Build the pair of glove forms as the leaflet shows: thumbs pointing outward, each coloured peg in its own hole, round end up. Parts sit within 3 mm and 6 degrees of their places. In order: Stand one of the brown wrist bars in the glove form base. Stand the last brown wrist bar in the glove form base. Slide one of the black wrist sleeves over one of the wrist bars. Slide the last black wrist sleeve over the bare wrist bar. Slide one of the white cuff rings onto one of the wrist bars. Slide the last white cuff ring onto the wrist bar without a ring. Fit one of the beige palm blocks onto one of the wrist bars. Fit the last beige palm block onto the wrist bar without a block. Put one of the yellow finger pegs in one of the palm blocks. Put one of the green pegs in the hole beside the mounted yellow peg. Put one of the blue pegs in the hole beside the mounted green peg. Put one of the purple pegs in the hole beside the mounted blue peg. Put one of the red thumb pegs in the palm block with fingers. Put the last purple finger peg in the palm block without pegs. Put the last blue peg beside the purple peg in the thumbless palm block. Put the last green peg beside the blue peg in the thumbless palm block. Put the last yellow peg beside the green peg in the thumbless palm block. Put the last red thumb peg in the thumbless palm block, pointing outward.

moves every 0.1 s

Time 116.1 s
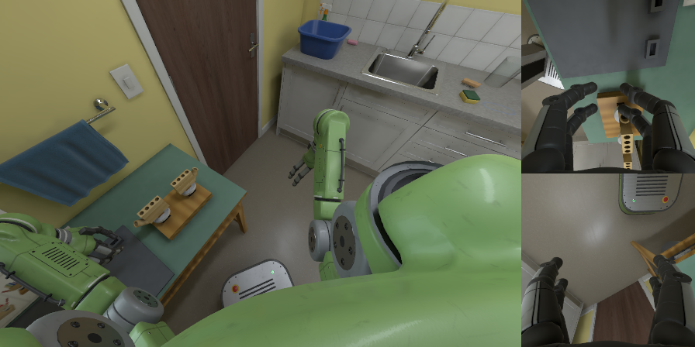C557 R545647343500600500406500465126t518426647i518574647m482574647r482426647e539612272 L371656275510599511427500568031t519524647i518476647m482476647r482524647e430614233

L476508450501498498500e492502491
L478507449501498499500e491500491
L479507448501499499500e491498490
L481507447501499499500
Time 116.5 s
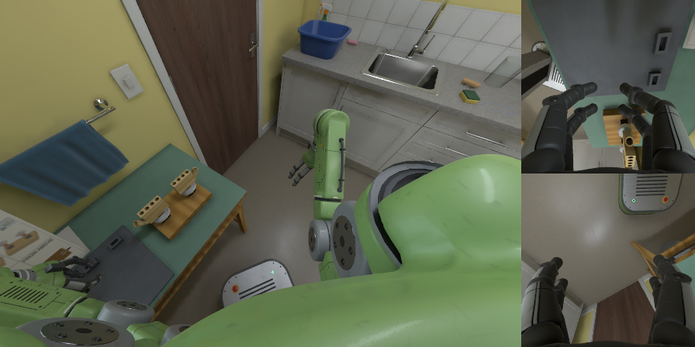C557 R545647343500600500406500465126t518426647i518574647m482574647r482426647e539612272 L361659253513598514425500567031t519524647i518476647m482476647r482524647e427614229

L483508447501498499500
L485508446501498499500
L487507446501498499500
L488507445
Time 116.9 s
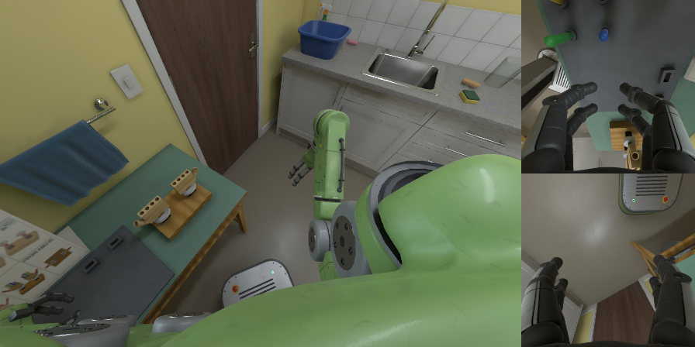C557 R545647343500600500406500465126t518426647i518574647m482574647r482426647e539612272 L355662234514598517424500565031t519524647i518476647m482476647r482524647e421612224

L490507445501499500500
L492508445501499499500
L493508446500498499500
L495508447
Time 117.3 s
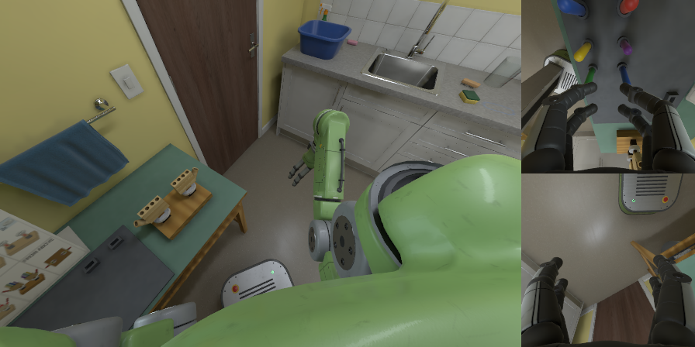C557 R545647343500600500406500465126t518426647i518574647m482574647r482426647e539612272 L350666208516597520422500563031t519524647i518476647m482476647r482524647e414611216

L496507451500499500500
L498507461
L499506473
L500503487499500500500
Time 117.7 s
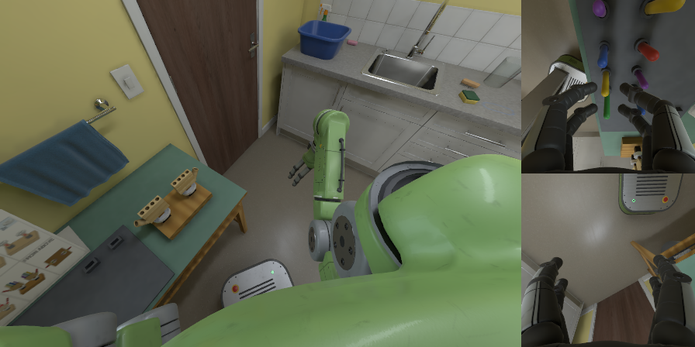C557 R546647344500600500406500465126t518426647i518574647m482574647r482426647e540612272 L349669191516596521422500562031t519524647i518476647m482476647r482524647e410610209

hold
L501499500
hold
L501499500
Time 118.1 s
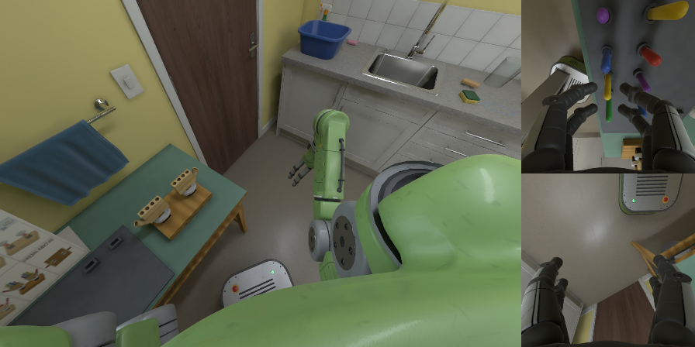C557 R545647343500600500406500465126t518426647i518574647m482574647r482426647e539612272 L349670190516597520422500562031t519524647i518476647m482476647r482524647e409610209

hold
L501499501
L502499502
hold
hold
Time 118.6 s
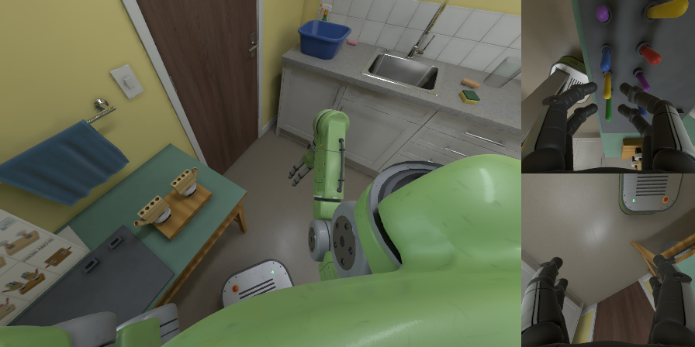C557 R545647343500600500406500465126t518426647i518574647m482574647r482426647e540612272 L349670191516597520422500562031t519524647i518476647m482476647r482524647e410610209

hold
L501505499
L502512499
L502516499
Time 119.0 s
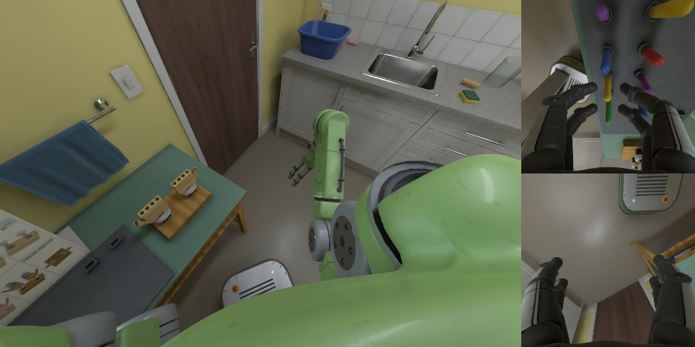C557 R545647343500600500406500465126t518426647i518574647m482574647r482426647e539612272 L349671190516597520422500562031t519524647i518476647m482476647r482524647e409611209

L501517500501499501500
L501516500
L502513500
L501507500
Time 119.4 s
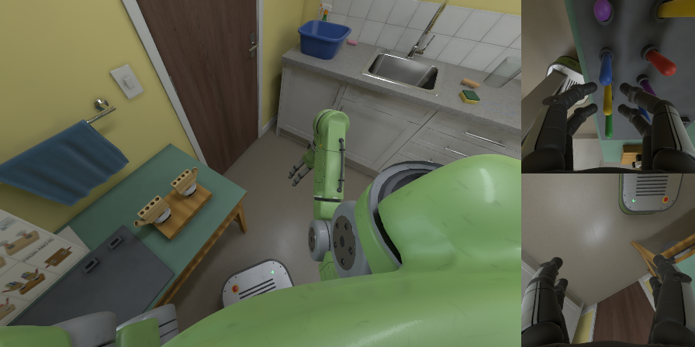C557 R545647343500600500406500465126t518426647i518574647m482574647r482426647e540612272 L350679190516596521421499561031t519524647i518476647m482476647r482524647e410615209

hold
hold
hold
Lm500507501r500493501
hold
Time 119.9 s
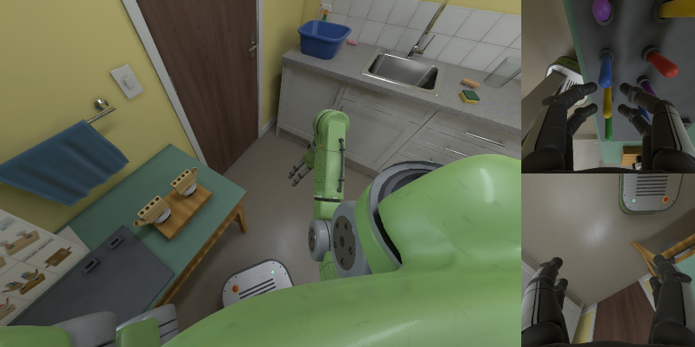C557 R545647343500600500406500465126t518426647i518574647m482574647r482426647e540612272 L350680190515597521421499561031t519524647i518476647m482476647r482524647e410616209

Lm500508500r500492500
Lm500508499r500492499
hold
hold
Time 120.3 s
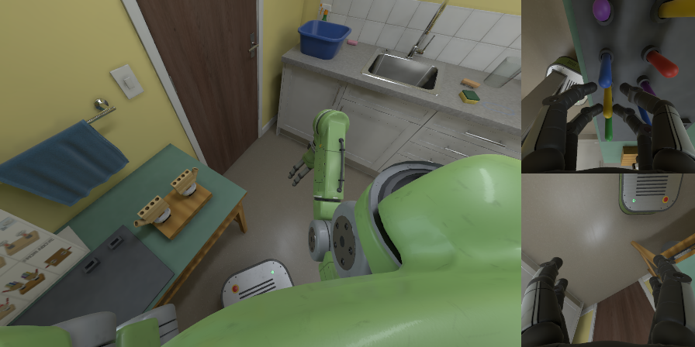C557 R545647343500600500406500465126t518426647i518574647m482574647r482426647e540612272 L350680190515597521421499561031t519524647i518476647m482486647r482514647e410616209

Lm500506499r500494499
Lm500508498r500492498
Lm500511497r500490498
Lm500512496r500488497
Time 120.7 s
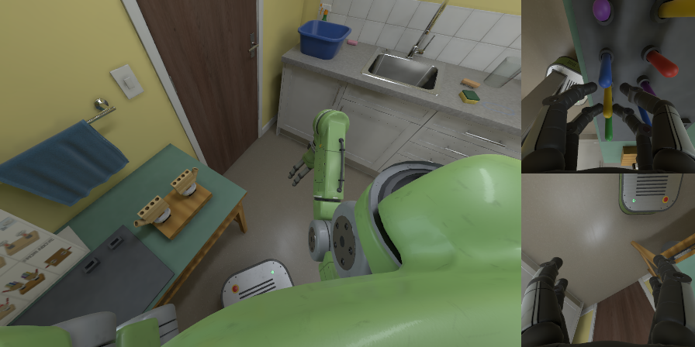C557 R545647343500600500406500465126t518426647i518574647m482574647r482426647e539612272 L350680190515597521421499561031t519524647i518476647m482487648r482513648e410616209

Lm500513495r500487496
Lr500488495
hold
hold
L501500499
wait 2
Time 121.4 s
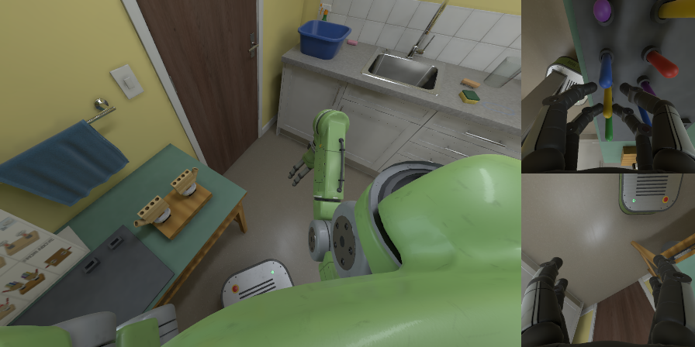C557 R545647343500600500406500465126t518426647i518574647m482574647r482426647e539612272 L350680190515597521421499561031t519524647i518476647m482487648r482513648e410616209

L501501500
hold
L501500500
L501495500
L501485500
L500473501
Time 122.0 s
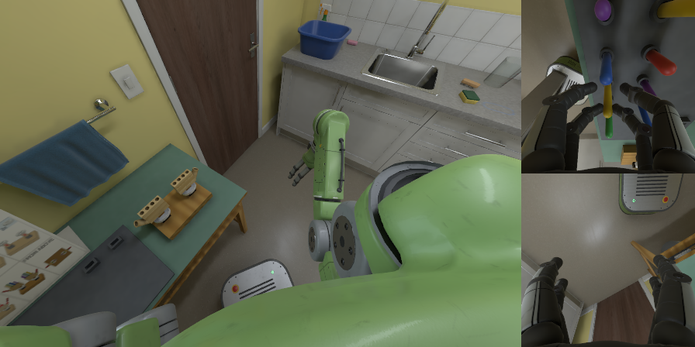C557 R545647343500600500406500465126t518426647i518574647m482574647r482426647e540612272 L350678190516597521421499561031t519524647i518476647m482487648r482513648e410614209

L500463503
L498458508
L494458514
L491461522500500499500
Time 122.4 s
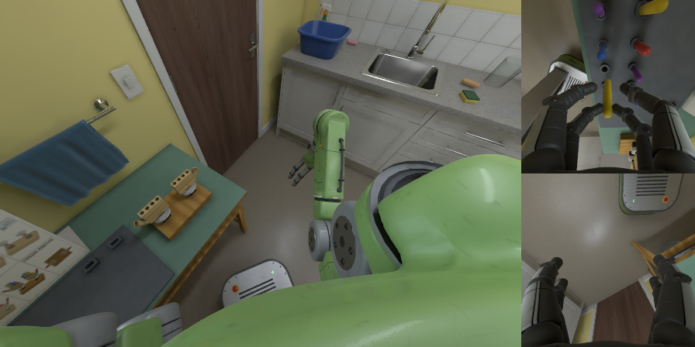C557 R545647343500600500406500465126t518426647i518574647m482574647r482426647e539612272 L349663193515597521421499561031t519524647i518476647m482487648r482513648e410606210

L488464530
L485468537
L484471543
L485475547
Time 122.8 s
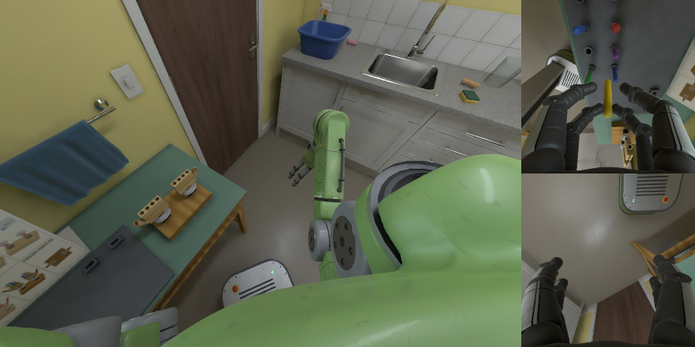C557 R545647343500600500406500465126t518426647i518574647m482574647r482426647e540612272 L342647209516597520421500561031t519524647i518476647m482487648r482513648e406598215

L485478549
L487481551501499500500
L489484553
L491486554
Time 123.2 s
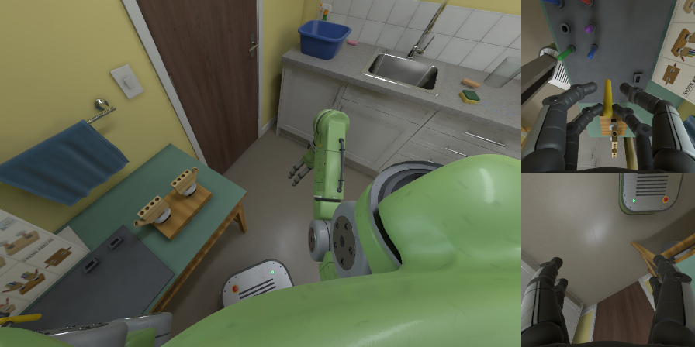C557 R546647343500600500406500465126t518426647i518574647m482574647r482426647e540612272 L336639231516597520421500561031t519524647i518476647m482487648r482513648e401594223

L493488554
L496490554500499501500
L499491555e495496522
L503493556501499500500e497496522
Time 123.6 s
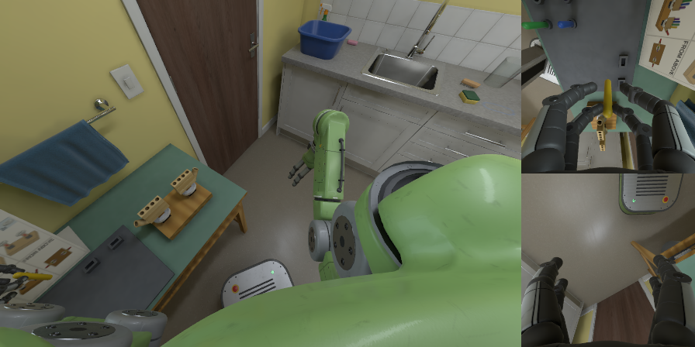C557 R546647343500600500406500465126t518426647i518574647m482574647r482426647e540613272 L334635255516597520420501560031t519524647i518476647m482487648r482513648e398593232

L506494555e499498522
L510496554501499500500e501501522
L513496554e503502522
L518498553501499501500e506503522
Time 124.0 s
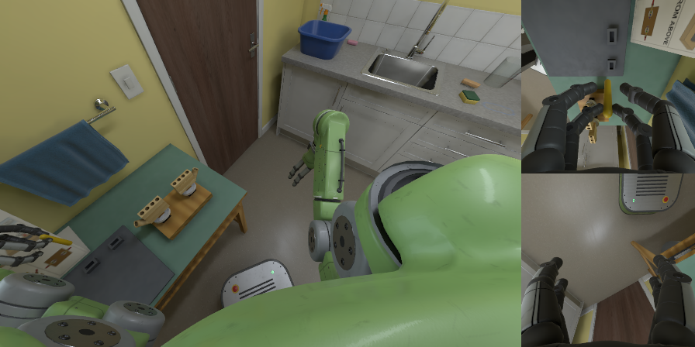C557 R546647343500600500406500465126t518426647i518574647m482574647r482426647e540612272 L337633279516597520420501559031t519524647i518476647m482487648r482513648e398592242

L522499552e508504521
Re500499501 L526499550e509507521
L529499548501499500500
L532499546
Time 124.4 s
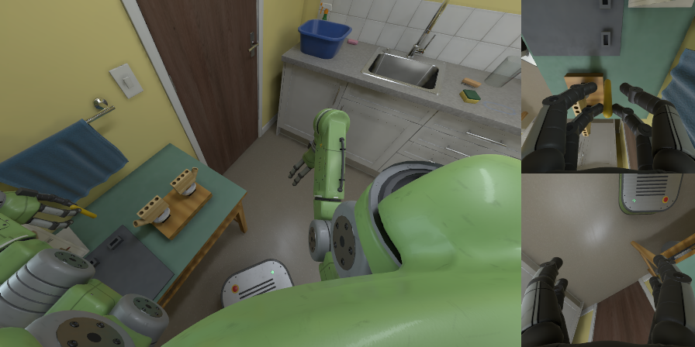C557 R546646343500600500406500465126t518426647i518574647m482574647r482426647e540611272 L347633301515597521419500559031t519524647i518476647m482487648r482513648e402594251

L535500544
L538500541500499500500
L541499539
L544500537
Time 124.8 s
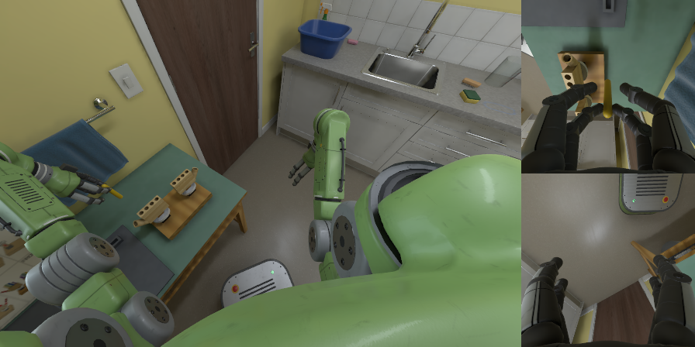C557 R546646343500600500406500465126t518426647i518574647m482574647r482426647e540612271 L363633319514597520418500558031t519524647i518476647m482487648r482513648e409598258

L545500534
L546500532501499499500
L547501530
L548501529
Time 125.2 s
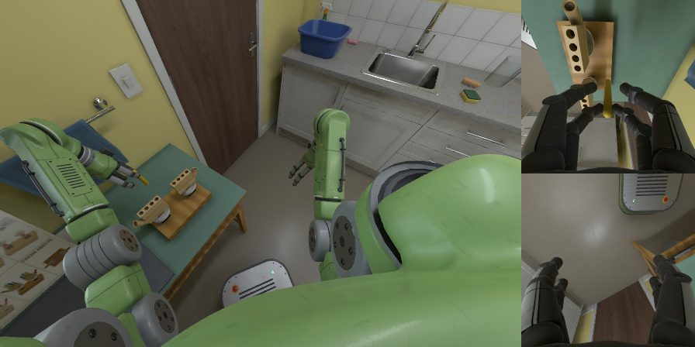C557 R545646343500600500406500465126t518426647i518574647m482574647r482426647e539611271 L383633334515597521418500557031t519524647i518476647m482487648r482513648e417602264

L550501527
L549502524
L548502522
L541502518
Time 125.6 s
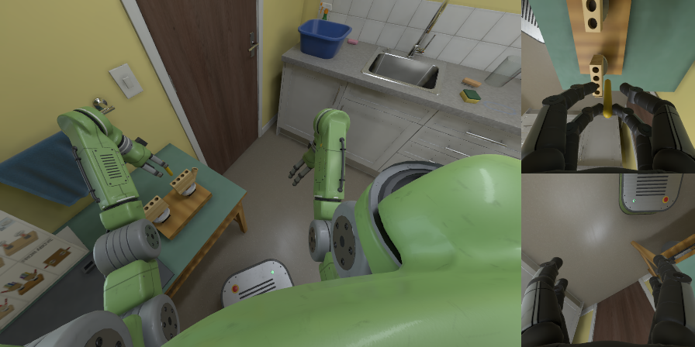C557 R545646343500600500406500465126t518426647i518574647m482574647r482426647e539611271 L403635345515597521418500557031t519524647i518476647m482487648r482513648e425605268

L531503512
L519503506501499500500
hold
hold
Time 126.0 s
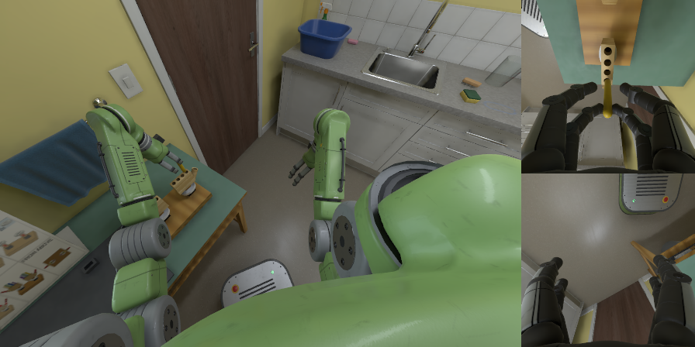C557 R545646343500600500406500465126t518426647i518574647m482574647r482426647e539611271 L413636349514597521417500556031t519524647i518476647m482487648r482513648e429608269

L499499499
hold
L501500499
L502500500
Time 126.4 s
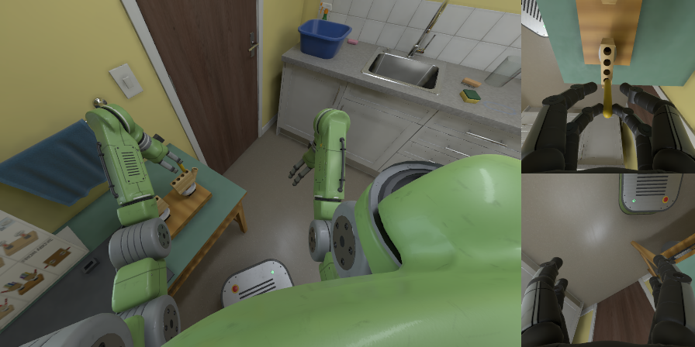C557 R545646343500600500406500465126t518426647i518574647m482574647r482426647e539611271 L413636349514597522417500556031t519524647i518476647m482487648r482513648e429608270

L503501500501501500500
L503501500
hold
L500500499
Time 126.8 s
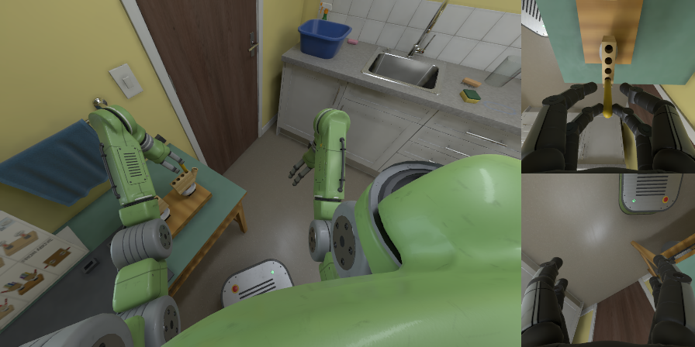C557 R545646343500600500406500465126t518426647i518574647m482574647r482426647e539611271 L414636349515596522418499557031t519524647i518476647m482487648r482513648e429608270

L500502499
L500505499
L500507499
L500507499
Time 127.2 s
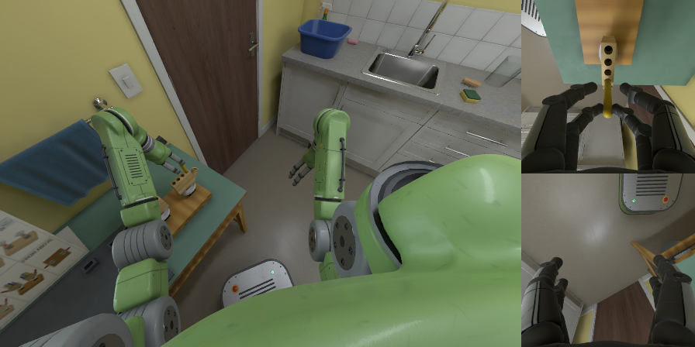C557 R545646343500600500406500465126t518426647i518574647m482574647r482426647e539611271 L414639349515596522418499557031t519524647i518476647m482487648r482513648e429610269

L500509499
L500512499
L501511499
hold
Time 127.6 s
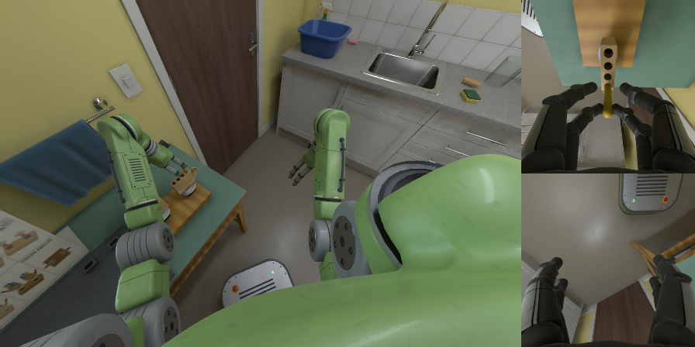C557 R545646343500600500406500465126t518426647i518574647m482574647r482426647e539611271 L414643349515596522418499557031t519524647i518476647m482487648r482513648e430613269

L500500498
hold
hold
hold
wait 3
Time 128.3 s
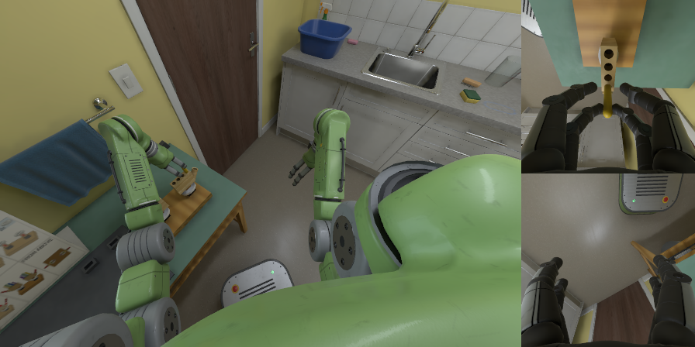C557 R545646343500600500406500465126t518426647i518574647m482574647r482426647e539611271 L414643349515596522418499557031t519524647i518476647m482487648r482513648e430613268

L499499498m500493499r500507499
Lm500494499r500506499
L500499499m500494499r500506499
Lm500491500r500509500
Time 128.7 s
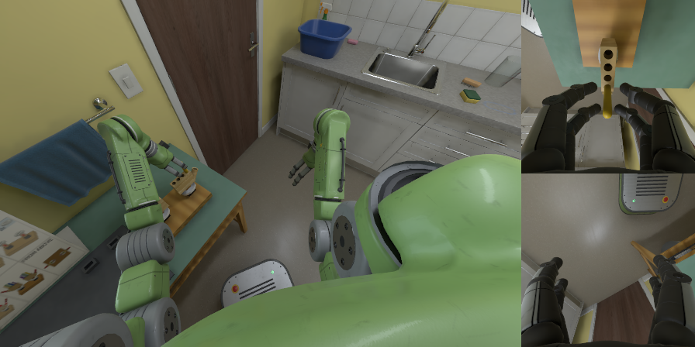C557 R545646343500600500406500465126t518426647i518574647m482574647r482426647e539611271 L414643349515596522418499557031t519524647i518476647m482481646r482519646e429613268

Lm500493500r500507500
Lm500496500r500504500
hold
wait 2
L500491499
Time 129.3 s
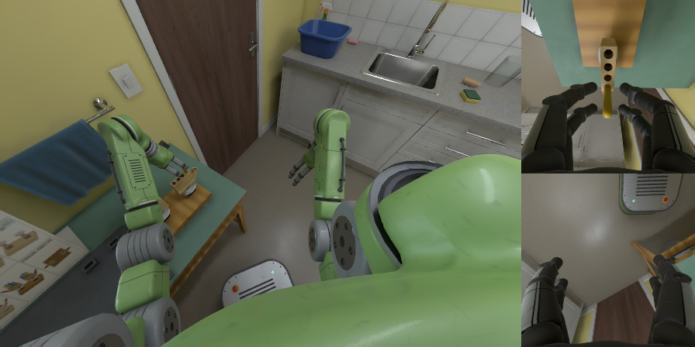C557 R545646343500600500406500465126t518426647i518574647m482574647r482426647e539611271 L414643349515596522418499557031t519524647i518476647m482476647r482524647e429613268

L499483498
L496483496500499500500
L491489493500498500500
L480496487500498500500
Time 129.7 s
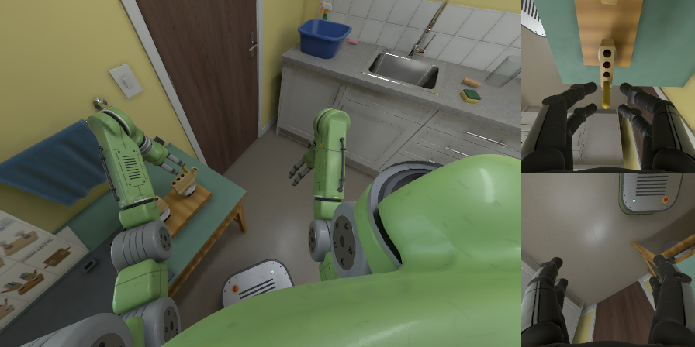C557 R545646343500600500406500465126t518426647i518574647m482574647r482426647e539611271 L412638348514596523417499556031t519524647i518476647m482476647r482524647e428610268

L468501479500496500500e490498488
L460505473500495500500e488500484
L457506470500494500500
L457507467500493500500
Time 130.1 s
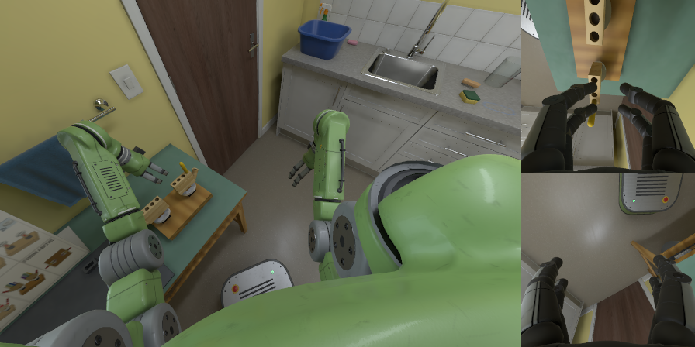C557 R546647343500600500406500465126t518426647i518574647m482574647r482426647e539612271 L396640338513596524413499550031t519524647i518476647m482476647r482524647e424611262

L459506466500492500500
L461507464499492500500
L462508463499492501500
L464508461499491501500
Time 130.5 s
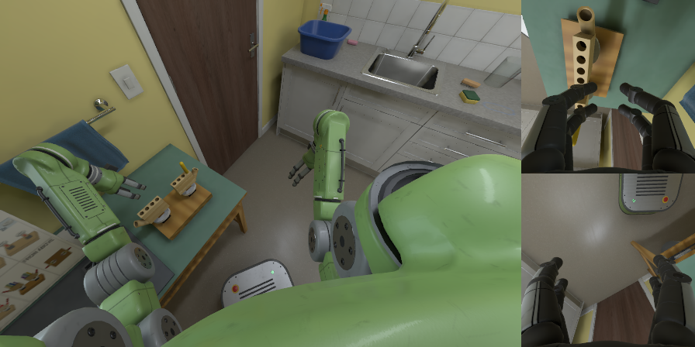C557 R546647343500600500406500465126t518426647i518574647m482574647r482426647e539612271 L378643323510596525408500539031t519524647i518476647m482476647r482524647e419613254

L466508459500490500500
L468508457500490500500
L470508456499490500500
L473508454499490501500
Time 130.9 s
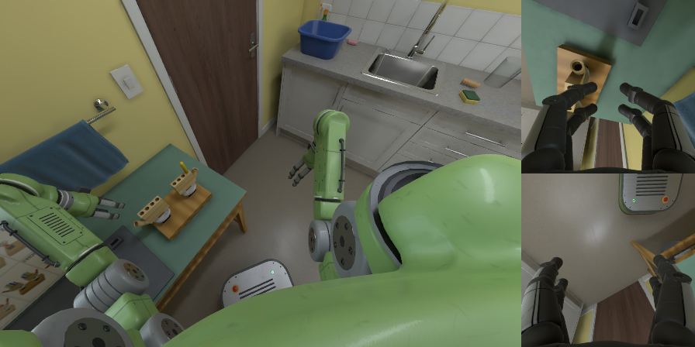C557 R546647343500600500406500465126t518426647i518574647m482574647r482426647e539612272 L364647305507596526403500525031t519524647i518476647m482476647r482524647e417615246

L477509453499490501500
L480509451499489500500
L483509450499489500500
L486509449499489500500
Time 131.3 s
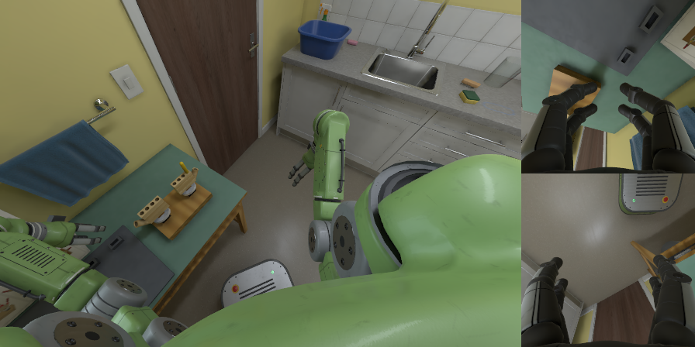C557 R545647343500600500406500465126t518426647i518574647m482574647r482426647e539612272 L355650287503596527401500511031t519524647i518476647m482476647r482524647e418618238

L489509448499489500500
L492509448499489500500
L496509447499490500500
L499509447499490500500
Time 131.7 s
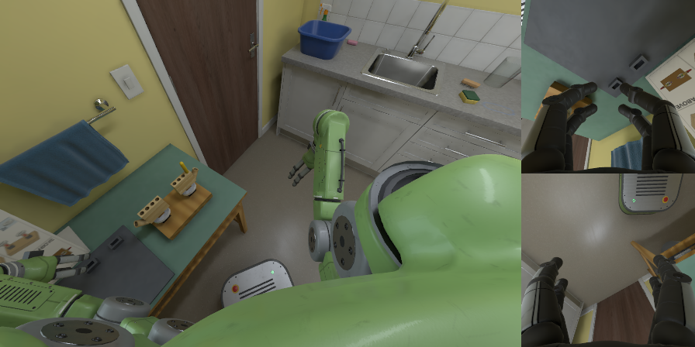C557 R545647343500600500406500465126t518426647i518574647m482574647r482426647e539612272 L350655262498596527400500493031t519524647i518476647m482476647r482524647e422621230

L502509447499490500500
L505509447499491500500e514501488
L507509446499492500500e515500489
Re500501500 L509509447499492500500e514500491
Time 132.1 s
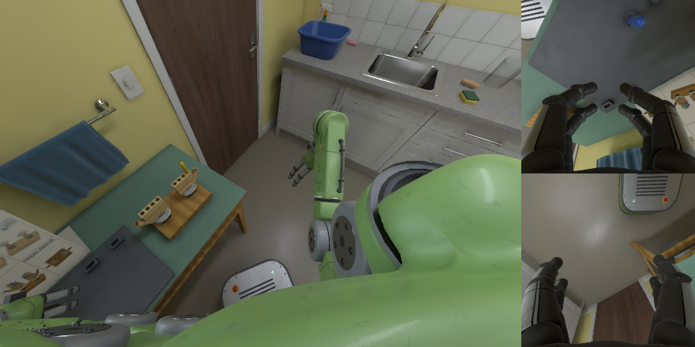C557 R545648343500600500406500465126t518426647i518574647m482574647r482426647e539613272 L351659242495596526402500481031t519524647i518476647m482476647r482524647e428622225

L511509448499492500500
L514509448499492500500
L515509449499493499500
L516509452499494499500
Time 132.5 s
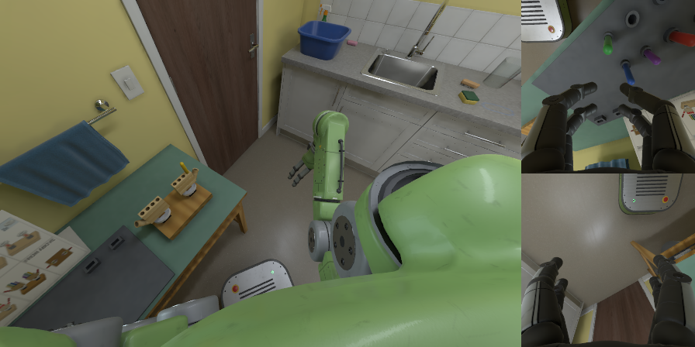C557 R545648343500600500406500465126t518426647i518574647m482574647r482426647e539613272 L357664217492596525405500468031t519524647i518476647m482476647r482524647e433623222

L516510456499495500500
L514510466499497500500
L510507478500498500500
L505504489
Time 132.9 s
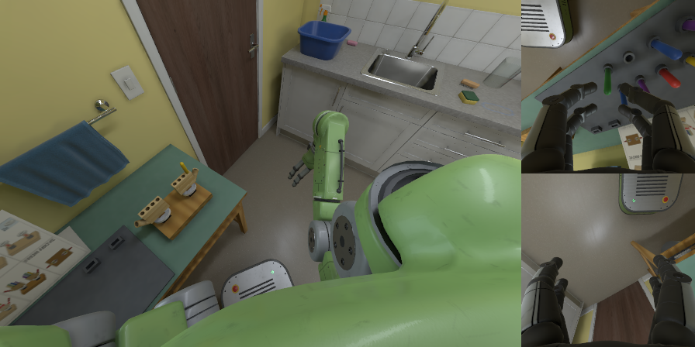C557 R545648343500600500406500465126t518426647i518574647m482574647r482426647e539613272 L362668203490596525407500463031t519524647i518476647m482476647r482524647e436624221

hold
L500500499
hold
L500500500
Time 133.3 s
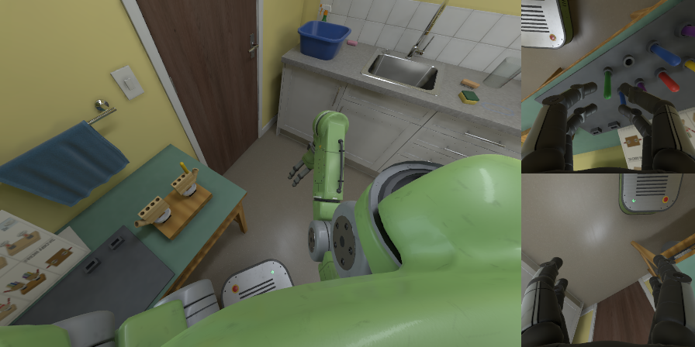C557 R545648343500600500406500465126t518426647i518574647m482574647r482426647e539613272 L363668202490596525407500463031t519524647i518476647m482476647r482524647e436624220

L500505500
L500511500499500500500
L501515500
L501517500
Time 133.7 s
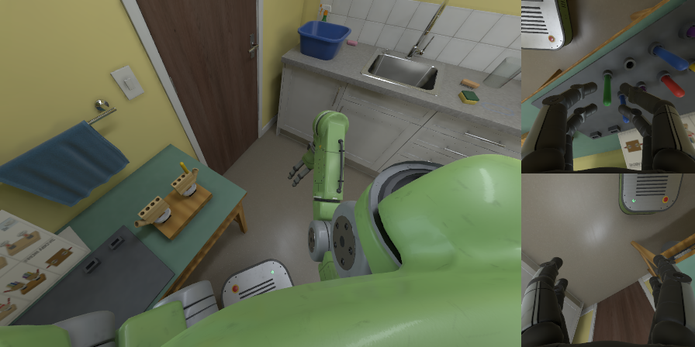C557 R545648343500600500406500465126t518426647i518574647m482574647r482426647e539613272 L363673202491597524407500463031t519524647i518476647m482476647r482524647e436626221

L501516499
L500513500
L500507500499499500500
hold
